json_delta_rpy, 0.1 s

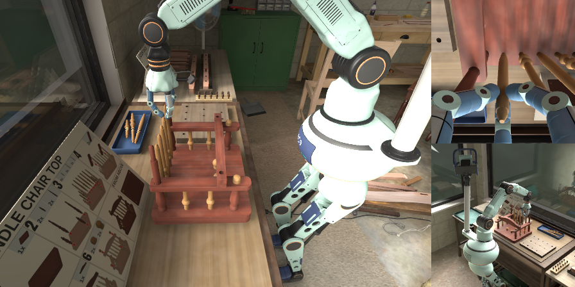R 572 21 233, 0 0 -100, 50 87 0, 9, tips 0 -13 146, 11 6 146, -10 6 146. Base. Camera 439 707 633, -3 -79 -61, -100 3 1

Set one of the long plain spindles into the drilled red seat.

{"arm": {"position": {"x": 0.7, "y": 0.7, "z": -7.3}, "grip": 0.00}}
